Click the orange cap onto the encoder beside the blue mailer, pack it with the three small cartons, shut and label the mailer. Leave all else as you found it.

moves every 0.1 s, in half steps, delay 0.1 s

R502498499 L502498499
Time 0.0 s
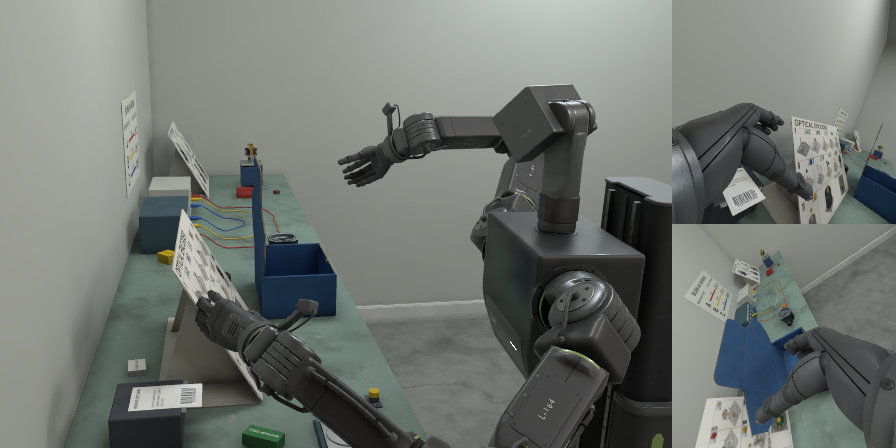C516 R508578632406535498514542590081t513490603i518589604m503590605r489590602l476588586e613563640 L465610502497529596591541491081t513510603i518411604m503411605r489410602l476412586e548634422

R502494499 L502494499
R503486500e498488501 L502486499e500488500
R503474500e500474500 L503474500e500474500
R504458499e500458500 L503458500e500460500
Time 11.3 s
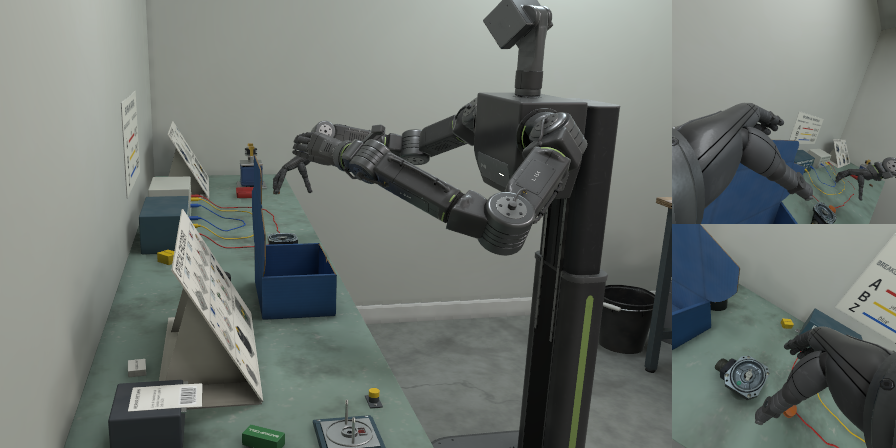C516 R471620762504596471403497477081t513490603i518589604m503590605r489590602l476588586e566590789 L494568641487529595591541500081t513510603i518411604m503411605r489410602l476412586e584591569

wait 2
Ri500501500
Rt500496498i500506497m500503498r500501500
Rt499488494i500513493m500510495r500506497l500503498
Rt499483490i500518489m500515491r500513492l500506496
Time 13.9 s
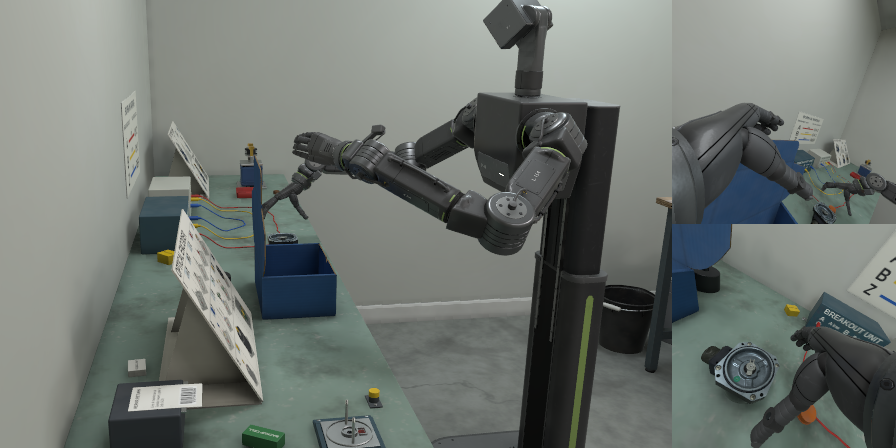C516 R465643759502596471402497481081t513475594i518604594m503605596r489605592l476599577e561599780 L494568641487529595591541500081t513510603i518411604m503411605r489410602l476412586e584591569

R507532439500502500500
R509538443
R506540452
R506542467
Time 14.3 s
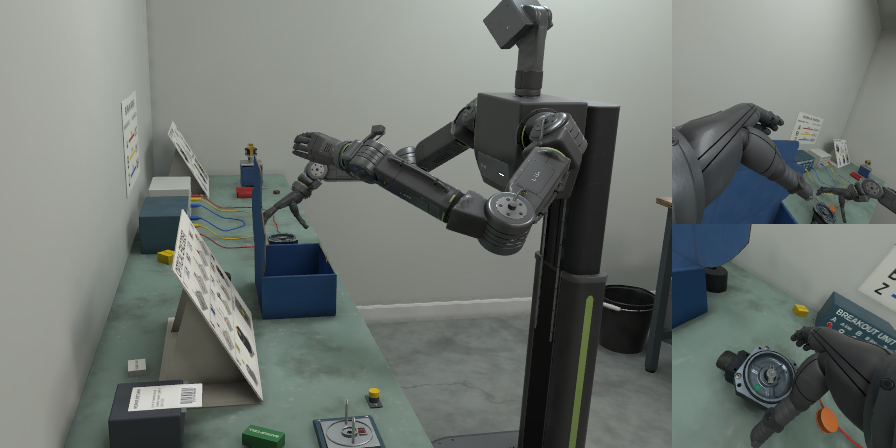C516 R466648750502596471402497482081t513475594i518604594m503605596r489605592l476600576e561602777 L494568641487529595591541500081t513510603i518411604m503411605r489410602l476412586e584591569

R503542481
R504538488
R504532492
R504522495
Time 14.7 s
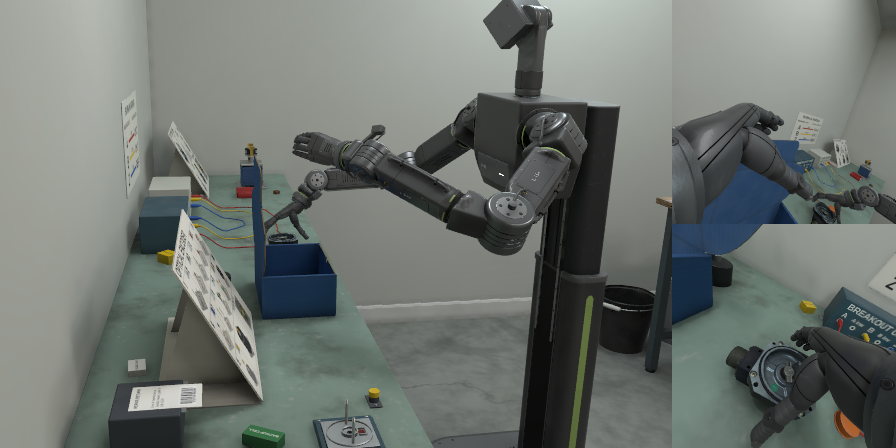C516 R466655746502596471402497482081t513475594i518604594m503605596r489605592l476600576e561605774 L494568641487529595591541500081t513510603i518411604m503411605r489410602l476412586e584591569

hold
hold
hold
hold
Rt500502501i500497502m500497502r500497502l501497503
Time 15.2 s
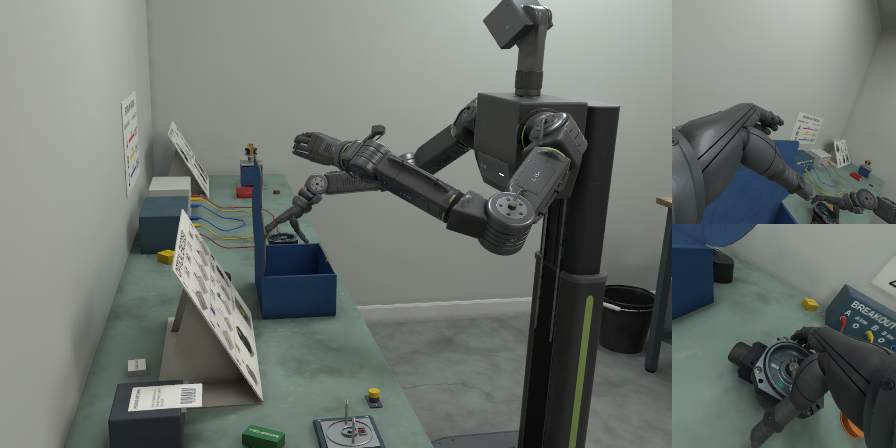C516 R466658746502596471402497482081t513475594i518604594m503605596r489605592l476600576e561606773 L494568641487529595591541500081t513510603i518411604m503411605r489410602l476412586e584591569

Rt500504503i500495504m500495504r500495504l501495505
Rm500495504
Ri500495504m500495504r500495503l500499500
Rt500502501i500494504m500494503r500494503l500501499
Rt500502501i500493504m500494503r500495503
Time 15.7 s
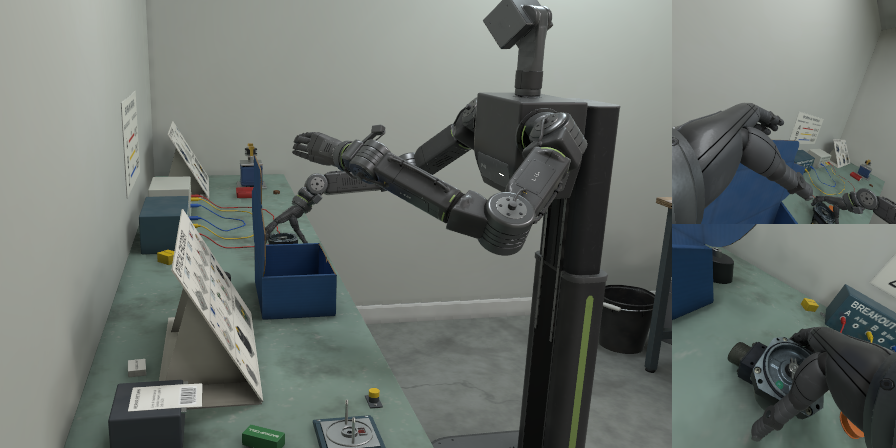C516 R466658746502596471402497482081t513478597i518599598m503600600r490600596l476596580e561606773 L494568641487529595591541500081t513510603i518411604m503411605r489410602l476412586e584591569

Rt500503502i500497501m500494503r500496503
Rt500503502m500495503r500496503
Rt500503502m500495502r500495503
Rt500503502m500495501r500499500
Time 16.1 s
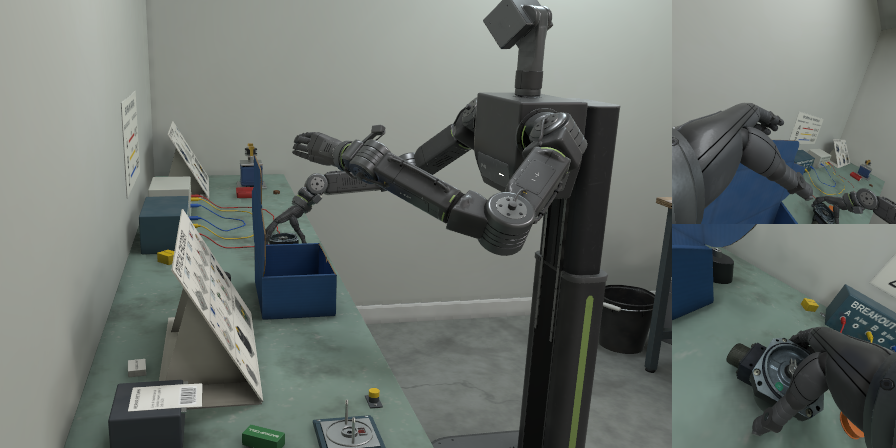C516 R466658746502596471402497482081t513482599i518596601m503592604r490595600l476598578e561606773 L494568641487529595591541500081t513510603i518411604m503411605r489410602l476412586e584591569

Rt500504502i500501500m500495501
Rt500504502m500495500r500501499
Rt500506503m500494501
Rm500499500
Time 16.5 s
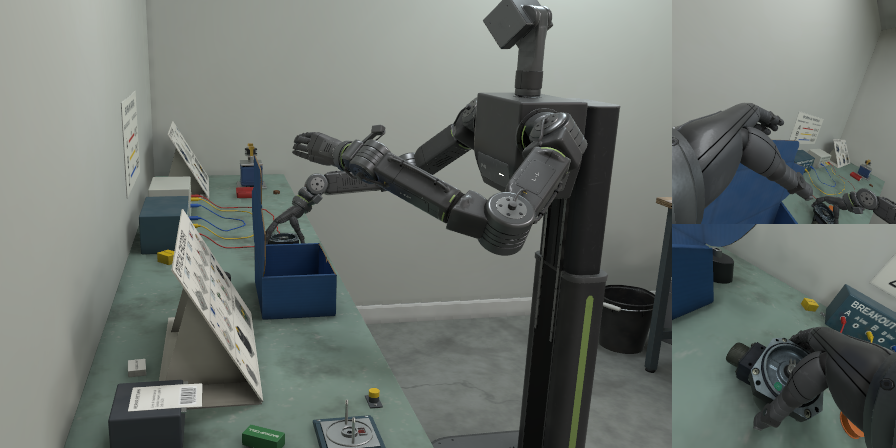C516 R466658746502596471402497482081t513486601i518596600m503587605r490593600l476598578e561606773 L494568641487529595591541500081t513510603i518411604m503411605r489410602l476412586e584591569

Rt500508502i500494503m500497501
Rt500527504i500485505m500491501r500497501l500499501
Rt501545500i499475505m500484500r500495502
Rt502548497i499473505m500482500r500494502l500498502
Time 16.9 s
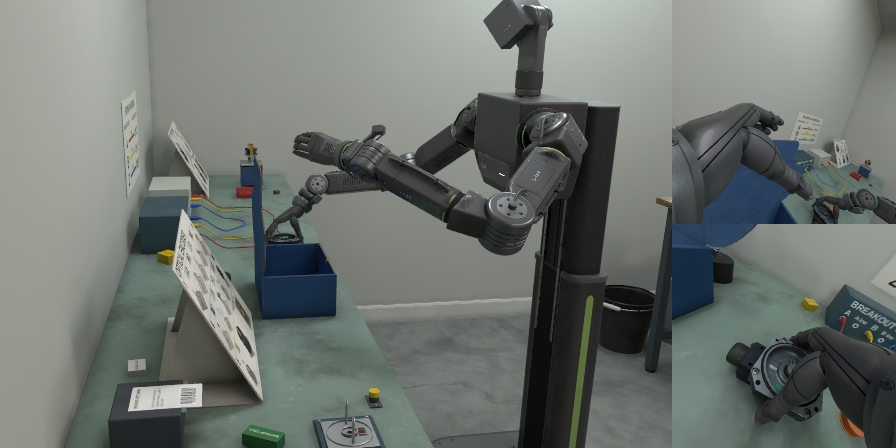C516 R466657746502596471402496482081t513491603i518594602m503586606r490593600l476597578e561606773 L494568641487529595591541500081t513510603i518411604m503411605r489410602l476412586e584591569

Ri499475504m500481499r500495502
Rt502542497m500480499r500494502l500498502
Rt501541497r500490502
hold
